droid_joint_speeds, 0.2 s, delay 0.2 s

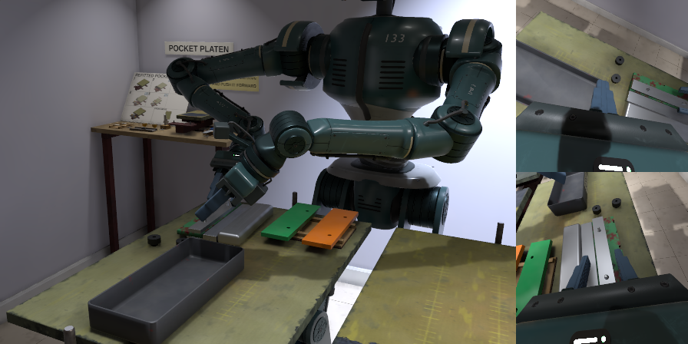R joints 69 64 -112 135 -7 -61 -85, 423 -197 927, 80 16 -58, 20 -98 0, 45. L joints 67 6 -66 58 -101 53 -29, 617 -95 973, 27 -66 -70, -93 -37 0, 0. Torso joints 447. Base. Camera 1254 423 1271, -81 -52 -26, -54 84 1

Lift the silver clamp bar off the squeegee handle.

[-0.06, -0.05, -0.03, -0.09, -0.09, 0.02, 0.07, 0.59, 0.00, 0.00, 0.00, -0.01, 0.01, 0.00, -0.01, 1.00, -0.001, 0.000, 0.000, 0.00]
